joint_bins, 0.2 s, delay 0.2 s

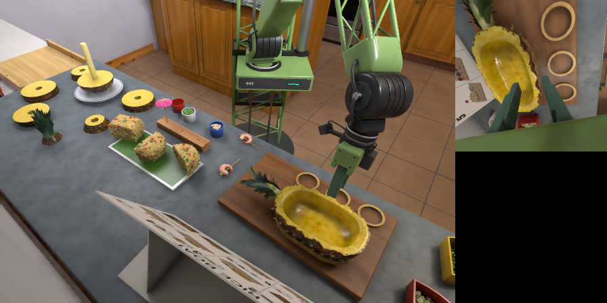R joints -11 39 93 -14 41 147, 930 129 113, 18 -13 -98, -78 58 -22, 40. Torso joints 580. Base. Camera 1373 -102 650, -73 -4 -69, -5 100 -1

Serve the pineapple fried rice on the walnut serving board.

128 128 128 128 128 128 98 128 128 128 128
